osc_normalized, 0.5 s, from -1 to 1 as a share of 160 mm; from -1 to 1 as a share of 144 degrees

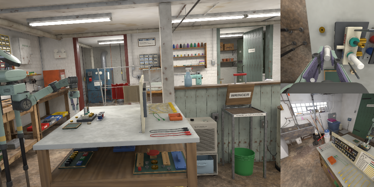R 660 31 968, 0 0 -100, 100 -9 0, 18. Base. Camera 1144 -1888 1316, 5 99 -13, 100 -6 -6

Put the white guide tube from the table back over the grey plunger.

[0.482, 0.086, 0.338, 0.000, 0.000, 0.000, 0.77, 0.000, 0.000, 0.000]
